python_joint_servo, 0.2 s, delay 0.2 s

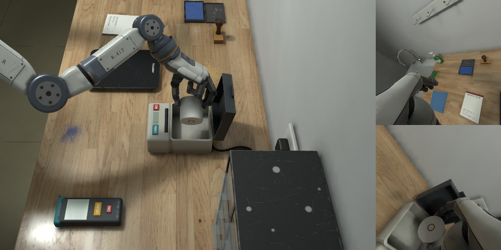R joints 21 44 -1 82 5 -85 29, 437 -525 1034, -25 -26 -93, 70 -71 1, 51, tips 15 13 124, 24 79 126, 6 78 125, -11 42 56, -22 42 51. L joints 99 2 -65 71 55 -100 60, 524 -55 1311, 0 0 -100, -100 0 0, 96, tips 15 12 123, 21 -106 124, 4 -106 125, -13 -107 122, -28 -104 102. Torso joints 743. Camera -83 -981 1814, 46 41 -78, 70 -72 3
right.servo_j([0.372, 0.765, -0.009, 1.425, 0.079, -1.485, 0.509])
right.gripper.move(0.051)
right.move_thumb(0.015, 0.013, 0.124)
right.move_index(0.024, 0.079, 0.126)
right.move_middle(0.006, 0.078, 0.125)
right.move_ring(-0.011, 0.042, 0.056)
right.move_little(-0.022, 0.042, 0.051)
left.servo_j([1.720, 0.032, -1.142, 1.245, 0.960, -1.754, 1.047])
left.gripper.move(0.096)
left.move_thumb(0.015, 0.012, 0.123)
left.move_index(0.021, -0.106, 0.124)
left.move_middle(0.004, -0.106, 0.125)
left.move_ring(-0.013, -0.107, 0.122)
left.move_little(-0.028, -0.104, 0.102)
torso.move(0.743)

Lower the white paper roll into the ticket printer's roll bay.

right.servo_j([0.340, 0.724, -0.027, 1.373, 0.041, -1.407, 0.552])
right.gripper.move(0.036)
right.move_thumb(0.017, 0.037, 0.120)
right.move_index(0.023, 0.067, 0.124)
right.move_middle(0.006, 0.066, 0.123)
right.move_ring(-0.010, 0.042, 0.056)
right.move_little(-0.022, 0.041, 0.051)
